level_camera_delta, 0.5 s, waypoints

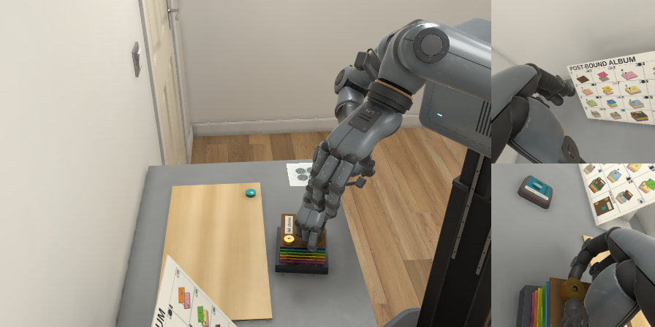R 151 923 954, 2 100 -1, -53 1 -85, 9, tips 16 28 107, 25 62 109, 6 44 67, -13 41 59. L 138 491 637, 0 100 0, 79 0 61, 96, tips 17 13 122, 29 -106 123, 6 -107 125, -18 -107 121. Base. Camera 1858, -2 58 82, 100 3 0

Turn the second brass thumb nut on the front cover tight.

R503499503501633501491t503507497i499491496m500501497r500501498 L501500499500500500500 B500500500
